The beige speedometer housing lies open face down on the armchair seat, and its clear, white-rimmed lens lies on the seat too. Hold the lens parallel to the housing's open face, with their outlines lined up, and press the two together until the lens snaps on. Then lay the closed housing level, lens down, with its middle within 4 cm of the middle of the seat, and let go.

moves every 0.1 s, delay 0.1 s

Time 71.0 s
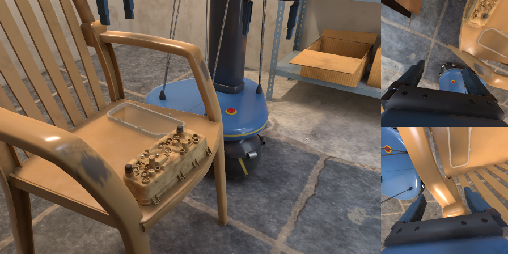C531 R448556499501600495449497414094e465516578 L547554449497600496408499538094e557518528

hold
R500499501500498500500 L498500499500504499500
R501499502500494501500 L494500496501511499500
R502499503499489501500 L490500493502518498500
R503499504499484502500 L487501490503525497500
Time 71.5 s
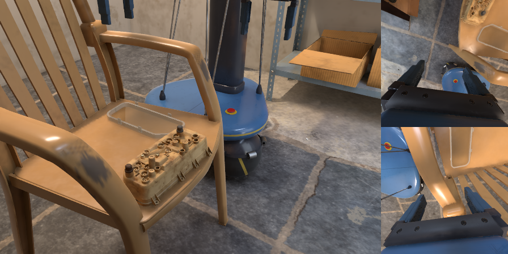C531 R448556500501600495457496410094e465516579 L545554447499600497415500552094e556518525

R504498505499481503500 L485501488504529496500
R505498505499479503500 L485501488504529496500
R506498505499477503500 L485500489503529496500
R506499506500476503500 L485500489502530496500
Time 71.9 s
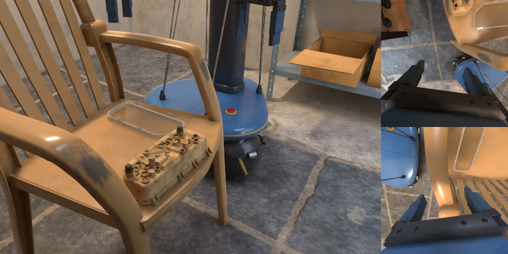C531 R450555502498600493487493401094e467517582 L538554442505600502446501584094e553516516

R505499506500477504500 L485501488502530496500
R505499506499477504500 L485502488501530495500
R505499507499477504500 L485501487501530495500
R505499507500477504500 L485501487500530495500
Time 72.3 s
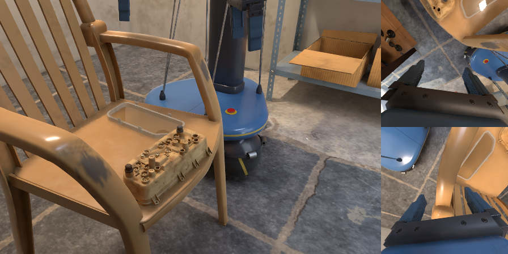C531 R453555505495599491524493403094e468518586 L531555437513599500489501599094e549514510

R504499507500477504500 L485501487500530495500
R504499507500477505500 L485501487499530495500
R504500507500478505500 L484501486498530495500
R505501507500478505500 L484501486498530496500
